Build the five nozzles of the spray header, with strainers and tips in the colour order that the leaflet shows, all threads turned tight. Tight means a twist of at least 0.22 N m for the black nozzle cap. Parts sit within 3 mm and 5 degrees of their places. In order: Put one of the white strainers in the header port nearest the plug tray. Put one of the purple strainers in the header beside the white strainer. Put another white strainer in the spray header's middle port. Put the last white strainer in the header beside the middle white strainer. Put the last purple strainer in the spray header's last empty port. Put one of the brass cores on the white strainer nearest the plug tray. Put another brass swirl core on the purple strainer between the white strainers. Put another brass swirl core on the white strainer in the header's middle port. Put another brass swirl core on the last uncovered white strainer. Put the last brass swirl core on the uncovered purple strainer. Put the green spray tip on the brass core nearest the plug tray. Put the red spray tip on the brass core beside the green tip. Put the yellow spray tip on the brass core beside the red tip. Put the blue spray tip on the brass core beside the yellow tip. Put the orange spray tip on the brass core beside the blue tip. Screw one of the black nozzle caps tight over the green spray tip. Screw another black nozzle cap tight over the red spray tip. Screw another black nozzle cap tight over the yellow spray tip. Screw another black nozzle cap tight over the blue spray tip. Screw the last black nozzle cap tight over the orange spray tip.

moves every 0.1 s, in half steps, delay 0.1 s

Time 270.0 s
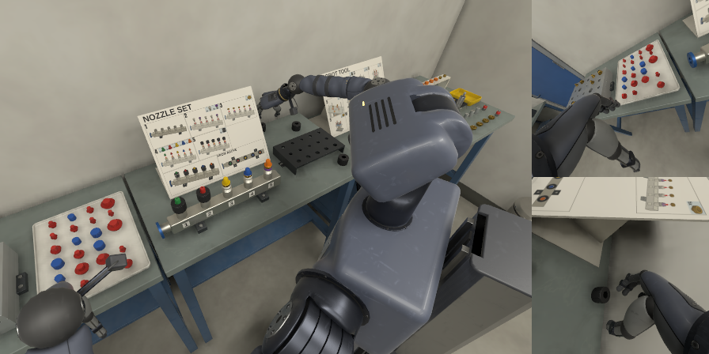C544 R500669521497588547400500494057t515511624i524583625m506583626r490540566l479540559e586607455 L409648302500600500583500444096t515512623i521394624m504394625r487393622l472396602e458644228

R464532507
R472528505
R486518502
R498510500
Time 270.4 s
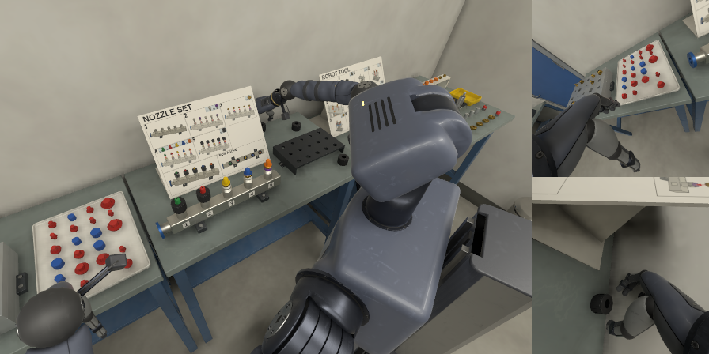C544 R495675522497588547400500494057t515511624i524583625m506583626r490540566l479540559e580610456 L409648302500600500583500444096t515512623i521394624m504394625r487393622l472396602e458644228

hold
hold
hold
hold
hold
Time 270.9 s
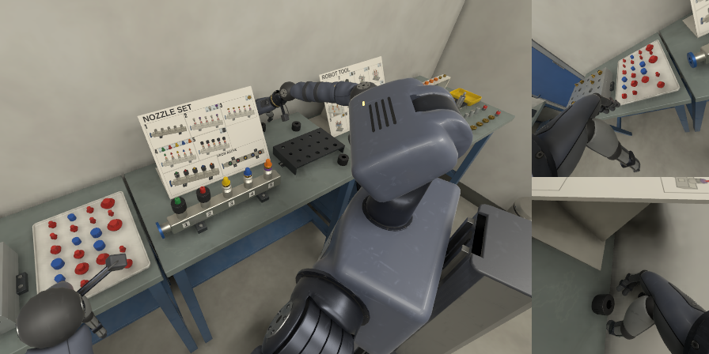C544 R495676522497588547400500494057t515511624i524583625m506583626r490540566l479540559e580610456 L409648302500600500583500444096t515512623i521394624m504394625r487393622l472396602e458644228

R500508500
R500518498
R500526498
R500526500
R500524500
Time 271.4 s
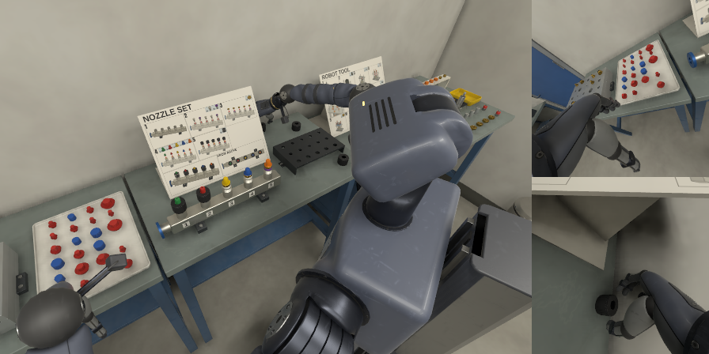C544 R495680521497588547400500494057t515511624i524583625m506583626r490540566l479540559e579613456 L409648302500600500583500444096t515512623i521394624m504394625r487393622l472396602e458644228

R500518500
R500512500
hold
hold
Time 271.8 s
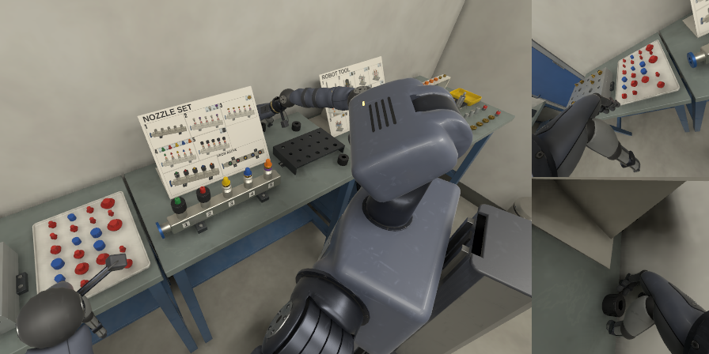C544 R495683522497588547400500494057t515511624i524583625m506583626r490540566l479540559e578614456 L409648302500600500583500444096t515512623i521394624m504394625r487393622l472396602e458644228

hold
Rt500505500i500495500m500494499
hold
Rt500505500i500495501
Rt500504500i500495500m500495500
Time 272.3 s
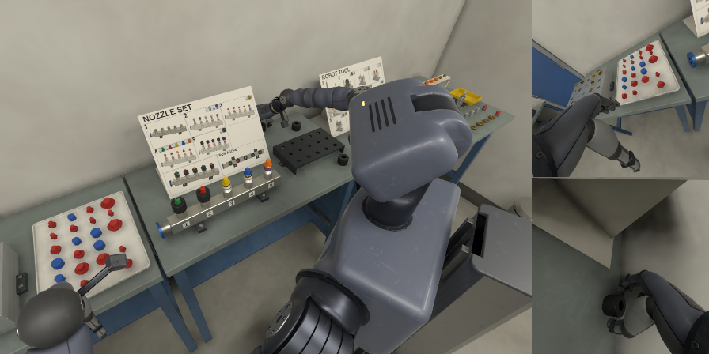C544 R495683522497588547400500494048t515515624i524578625m506577625r490540566l479540559e578614456 L409648302500600500583500444096t515512623i521394624m504394625r487393622l472396602e458644228

Rt500504500i500495500
Rt500504500i500495500m500496500
Rt500504500i500496500m500496500
Rt500504500i500496500m500496500
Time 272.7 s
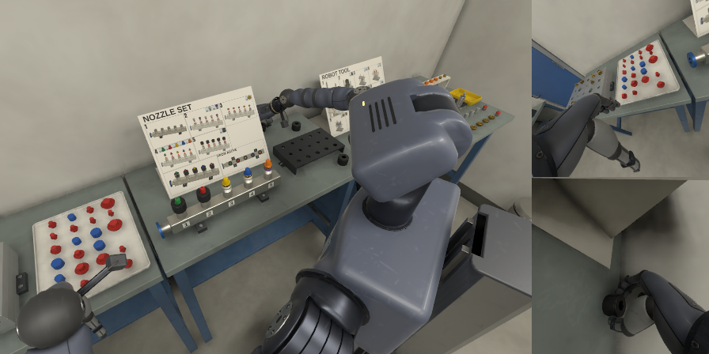C544 R495683522497588547400500494038t515519624i524572625m506573625r490540566l479540559e578614456 L409648302500600500583500444096t515512623i521394624m504394625r487393622l472396602e458644228

Rt500504500i500495500m500496500
Rt500503500i499499500m500499500
Rt501511498i499496499m500496499r500500498l500500498
Rt502519496i499493498m500493498r500500497
R500494500500496500500t502521495i499491498m500491497l500500497
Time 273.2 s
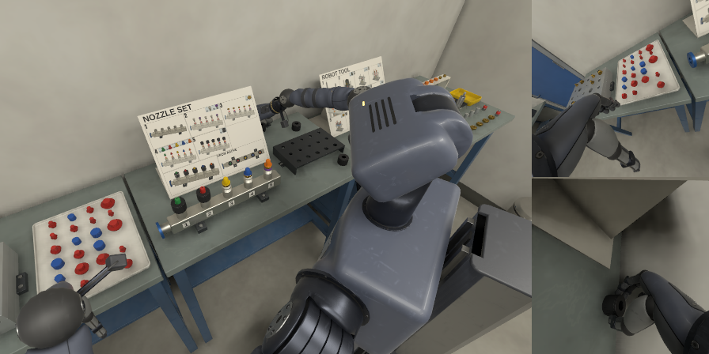C544 R495683522497588547400500494035t515521624i524571625m506571625r490540564l479540558e578614456 L409648302500600500583500444096t515512623i521394624m504394625r487393622l472396602e458644228

R500486498500492500500t502521495i499489498m500489497r500500497
R502476500500488500500r500500497l501501498
R504466500500482500500t501520495l501501498e506496502
R516458493500480500500r500500497l501501498e522490499
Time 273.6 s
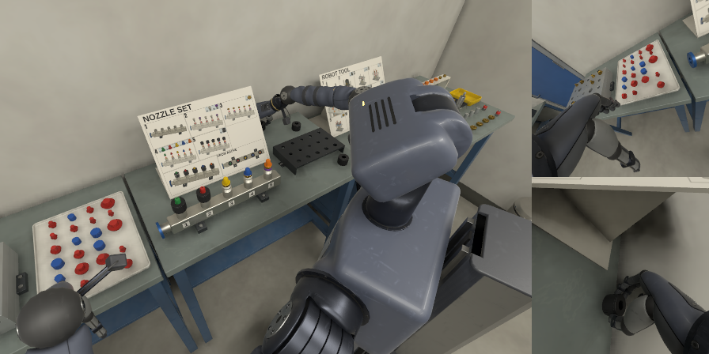C544 R495678521493588546401500485034t515522624i524571626m507570625r490540561l479540555e579614456 L409648302500600500583500444096t515512623i521394624m504394625r487393622l472396602e458644228

R537454479500478500500e550484496
R555452460500478500500r500501497l500500498
R558446444498478500500
R552442428498478500500m499490496r500501498l500500498
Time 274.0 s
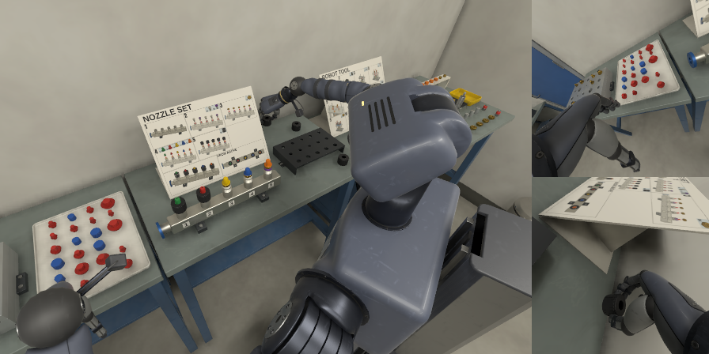C544 R504668514485588545405500469034t515522624i524571626m507570625r490541558l479541553e594611454 L409648302500600500583500444096t515512623i521394624m504394625r487393622l472396602e458644228

R537444419500478500500
R521446411500478500500
R509450406498478498500r499501499l500501499
R497454402498478498500
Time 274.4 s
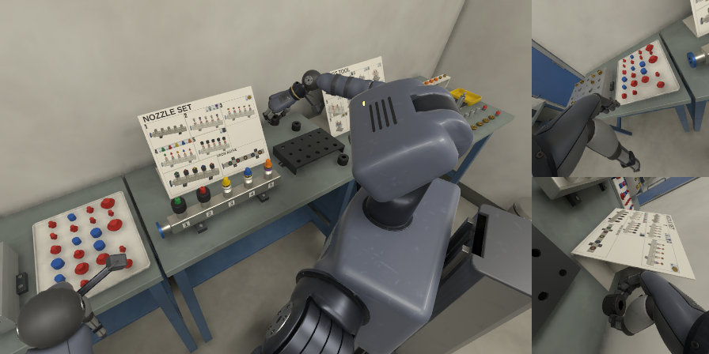C544 R510656496478588542411500454034t515522624i524571626m506570625r490541557l479541552e608610450 L409648302500600500583500444096t515512623i521394624m504394625r487393622l472396602e458644228

R487460402498478500500
R479462403498478500500m500490497r500501499
R473466401498478500500
R469468401498478500500e490488502
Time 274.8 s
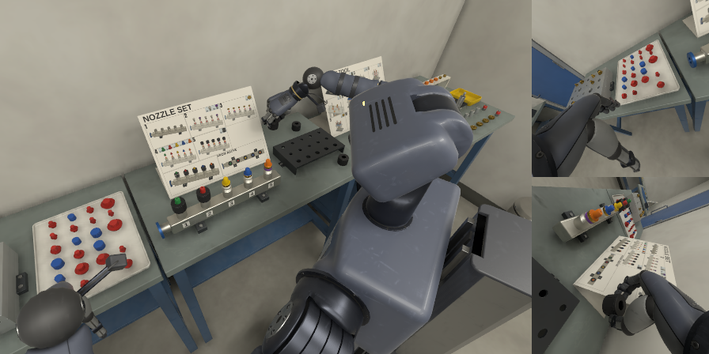C544 R506648475472588538420500441034t515522624i524571626m506570625r490542556l478542551e611610449 L409648302500600500583500444096t515512623i521394624m504394625r487393622l472396602e458644228

R463472403500478500500e482482507
R459474405500476500500
R457478407498478500500
R455480407498478500500
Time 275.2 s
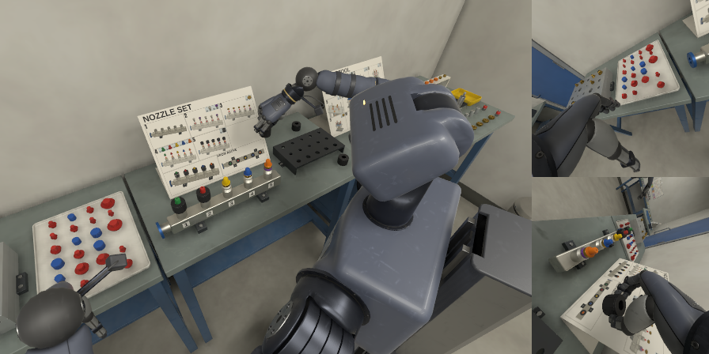C544 R497643454466588533430500428034t515522624i524571626m506570625r490543556l478542551e606607450 L409648302500600500583500444096t515512623i521394624m504394625r487393622l472396602e458644228

R453482407500478500500
R451484408500478500500e446474514
R447486410498478500500e438470512
R445488410498478500500e430472510
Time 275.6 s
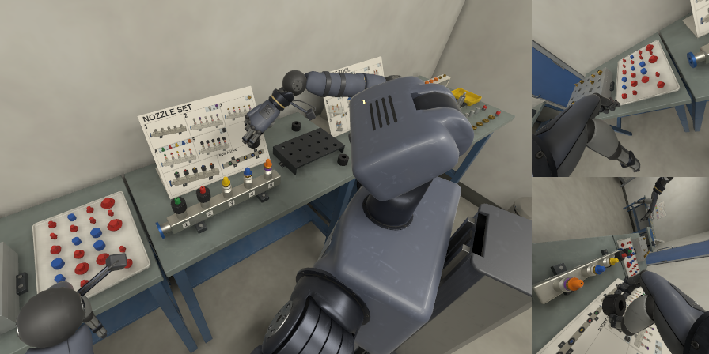C544 R487639434462588527443500418034t515522624i524571626m506570625r490543556l478542551e595602453 L409648302500600500583500444096t515512623i521394624m504394625r487393622l472396602e458644228

R445492412500478500500e424472506
R443494412500478500500
R441500414500478500500
R448510424500478502500
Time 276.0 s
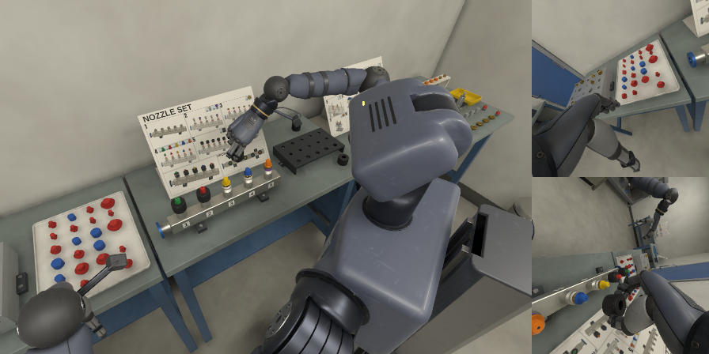C544 R475638415458589520457501410034t515522624i524571626m506570625r490543556l478542551e577596454 L409648302500600500583500444096t515512623i521394624m504394625r487393622l472396602e458644228

R462520443498478502500
R477524469498480502500e464508499
R492524488500484500500
R500520498500490500500
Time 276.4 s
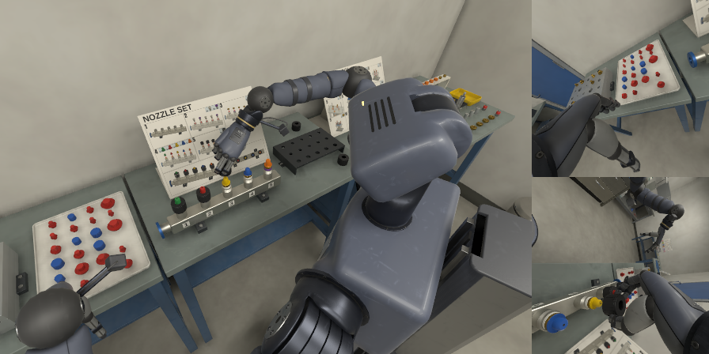C544 R469643406455588514470500404034t515522624i524571626m506570625r490543556l478542551e568597454 L409648302500600500583500444096t515512623i521394624m504394625r487393622l472396602e458644228

R502516502
R500508502
hold
hold
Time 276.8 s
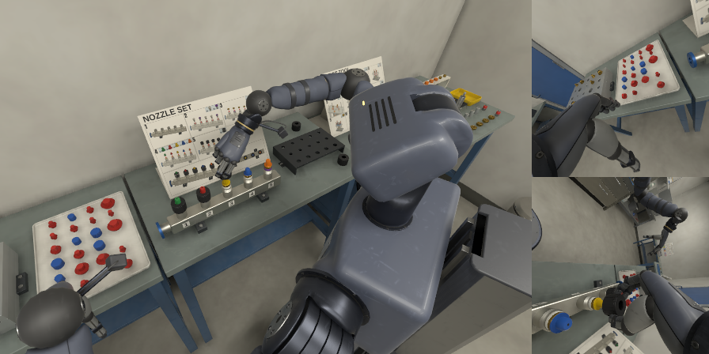C544 R469645406455588513472500404034t515522624i524571626m506570625r490543556l478542551e567599454 L409648302500600500583500444096t515512623i521394624m504394625r487393622l472396602e458644228

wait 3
R502508500
R504518498
R504528498
R502532500
R500534500
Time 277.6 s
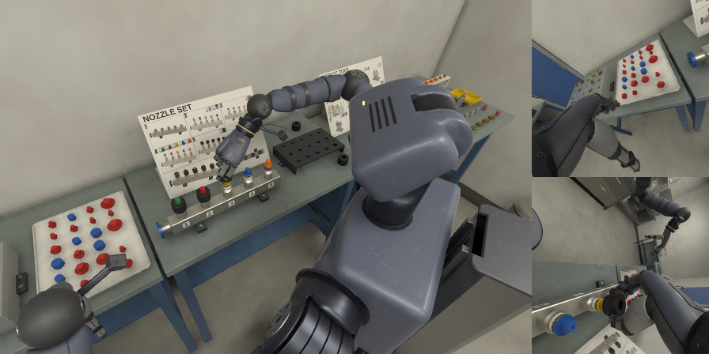C544 R469649406455588513472500404034t515522624i524571626m506570625r490543556l478542551e568601454 L409648302500600500583500444096t515512623i521394624m504394625r487393622l472396602e458644228

R500532500
R500526500
R502522500e498504500
R500516500e500496500
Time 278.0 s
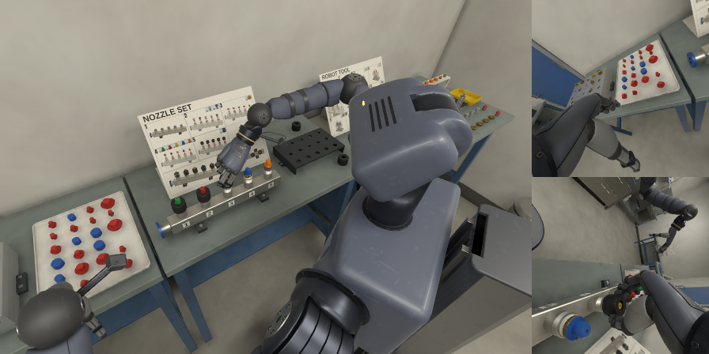C544 R469656406455589513472500404034t515522624i524571626m506570625r490543556l478542551e567603454 L409648302500600500583500444096t515512623i521394624m504394625r487393622l472396602e458644228

R500510498e498502500
R500508500e498504500
R500506500
R502504500
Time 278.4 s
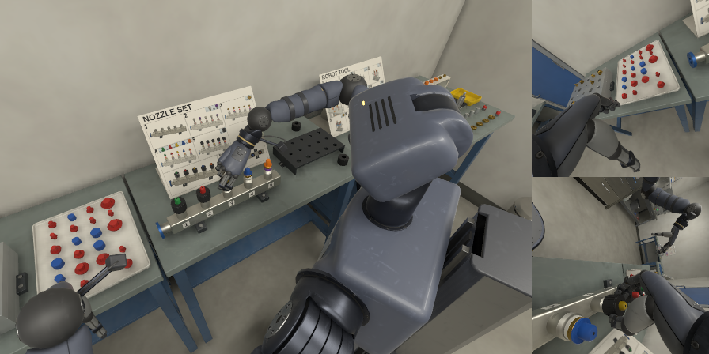C544 R469658406455588513472500404034t515522624i524570626m506570625r490543556l478542551e567604454 L409648302500600500583500444096t515512623i521394624m504394625r487393622l472396602e458644228

hold
hold
R502504500500498500500t501510498i499494499m500495498
Rt501500500i500499500m500499500
Rt500499500i500502500m500502500
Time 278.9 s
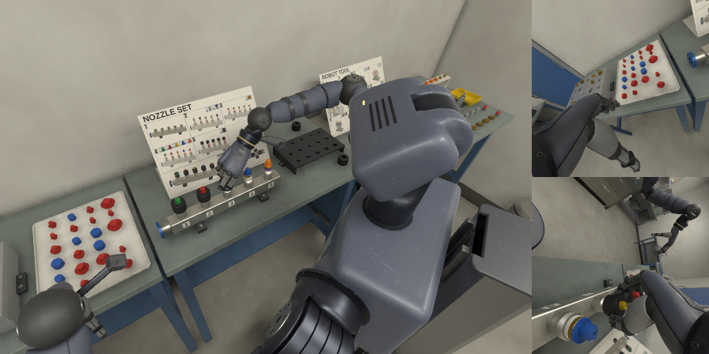C544 R469658406454588512473499404035t514521624i524571626m506570625r490543556l478542551e567604454 L409648302500600500583500444096t515512623i521394624m504394625r487393622l472396602e458644228

R502502500500498496500t500498500i500503500m500503500
R498502502498498486500t500497500i500504500m500504500
R494498502493500474500t500494500i500507500m500506500r500499502l500499501
R494496502491500468500t501496500i500505500r500497503l500498504
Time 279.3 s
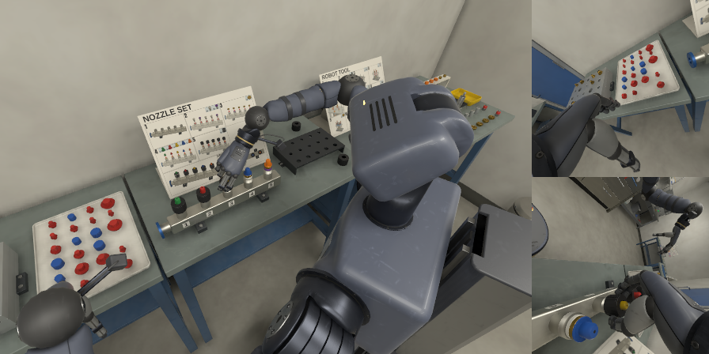C544 R469658406463592510473500404043t514517624i524575626m506575625r490542556l478542551e563603454 L409648302500600500583500444096t515512623i521394624m504394625r487393622l472396602e458644228

R494496500491500468500r500498506l500499503
R494498500491500468500r500499504l501499505
R494498502491500468500r500500503l501499504
R494498502491500468500r500500502l501499504e451490484
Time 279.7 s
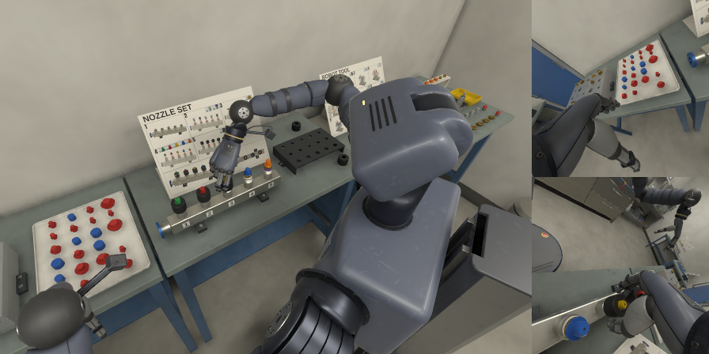C544 R469658406483599504473500404049t515515624i524578626m506578625r490540561l478540556e556603452 L409648302500600500583500444096t515512623i521394624m504394625r487393622l472396602e458644228

R494498502493500470500r500500502
R496498500495500482500r500500502l500500502
Rr500500502
Rr500500502
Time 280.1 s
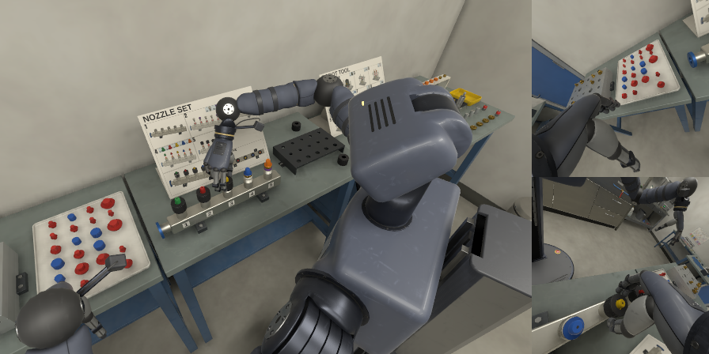C544 R468658406500600500473500404049t515515624i524578626m506578625r490540564l479539559e547602449 L409648302500600500583500444096t515512623i521394624m504394625r487393622l472396602e458644228

Rr500500502
hold
Re500512502
Re502524504
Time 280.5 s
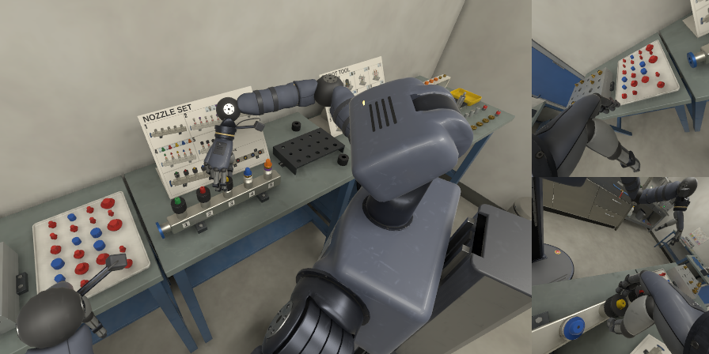C544 R469658406500600500473500404049t515515624i524578626m506578625r490540566l479539560e548603449 L409648302500600500583500444096t515512623i521394624m504394625r487393622l472396602e458644228

Re502528504
hold
hold
hold
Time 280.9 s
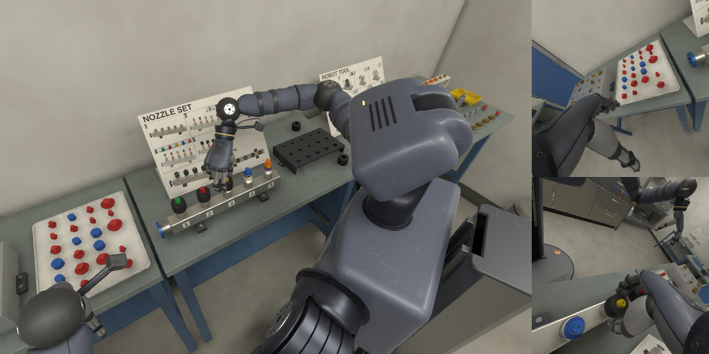C544 R469658406500600500473500404049t515515624i524578626m506578625r490540566l479539560e548606450 L409648302500600500583500444096t515512623i521394624m504394625r487393622l472396602e458644228

hold
R500498500500498500500
hold
R500500500500496500500
R500500500500482500500
R500500500500462500500
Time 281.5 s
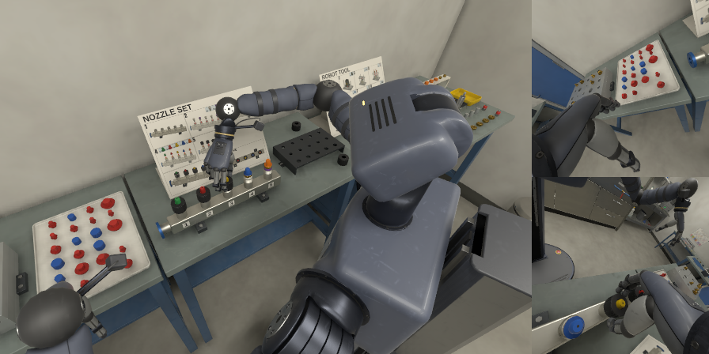C544 R469658406500600500477500403049t515515624i524578626m506578625r490540566l479539560e546607449 L409648302500600500583500444096t515512623i521394624m504394625r487393622l472396602e458644228

R500500500500438500500
R500502500500420498500
R498500500502412498500e425502456
R500500498502412500500
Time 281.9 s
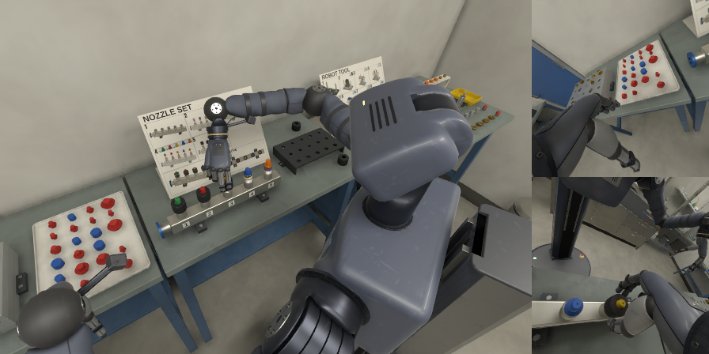C544 R469658407500600500524500403049t515515624i524578626m506578625r490540566l479539560e533609443 L409648302500600500583500444096t515512623i521394624m504394625r487393622l472396602e458644228

R500498498500424500500
R500500500500442498500e455494465
R500500502502468500500
R502500500502488500500
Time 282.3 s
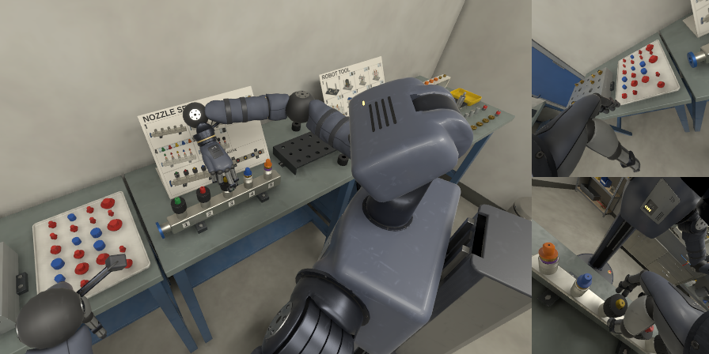C544 R468658406500600500568500426049t515515624i524578626m506578625r490540566l479539560e524608436 L409648302500600500583500444096t515512623i521394624m504394625r487393622l472396602e458644228

R502500500
hold
Rt500504500i500495500m500496500
R500500500500502500500t500505500i500494500m500495500
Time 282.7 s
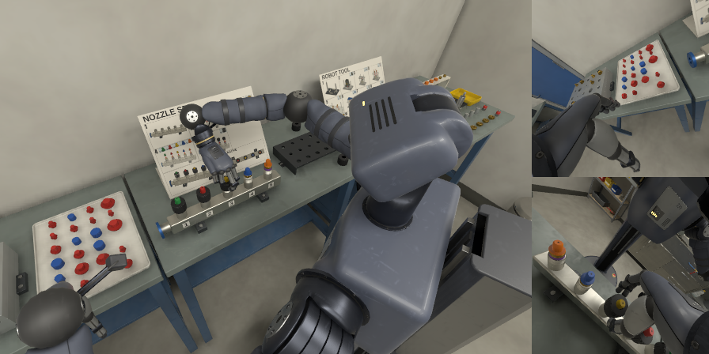C544 R469658406500600500569500428049t515515624i524578626m506578625r490540566l479539560e524608436 L409648302500600500583500444096t515512623i521394624m504394625r487393622l472396602e458644228

Rt500505500m500495500
R500500500500502500500t500504500i500494500m500495500
R500500500500502500500t500504500i500494500m500495500
R500500500500502500500t500504500i500494500m500495500
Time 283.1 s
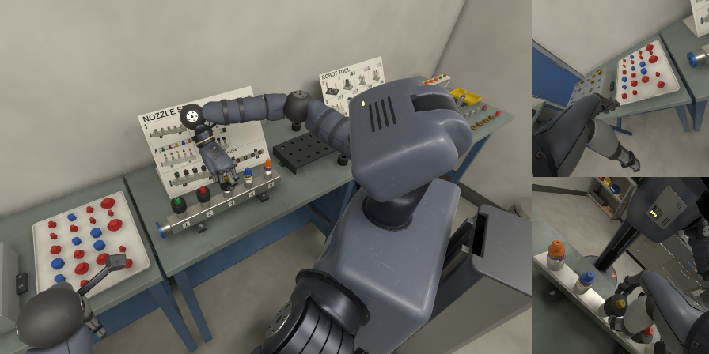C544 R469658406500600500569500427037t515520624i524572626m506572626r490540566l479539560e524608436 L409648302500600500583500444096t515512623i521394624m504394625r487393622l472396602e458644228

R500500500500502500500i499497499m500498499
R500500500500504500500t501511498i499494498m500495498r500501498l500500498
R500500502500508500500t501519496i498491498m500492497r500500497l501500497
R500500500500524500500t502521495i499489498m500491497
